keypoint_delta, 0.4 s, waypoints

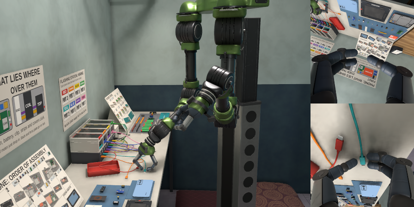R -74 731 1563, -11 97 -20, 99 10 -7, 19, tips 0 -19 130, 12 17 130, -12 18 130. L 63 339 1093, -68 68 28, -13 26 -96, 20, tips 0 19 129, 12 -18 130, -12 -18 131. Base. Camera 735, -1 23 97, 100 3 0

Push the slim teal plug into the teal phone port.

R500500500509501500491499500t500505500i500496500m500495500 L500501501500498504499500496t500500501i500499500m500499500 B500500500
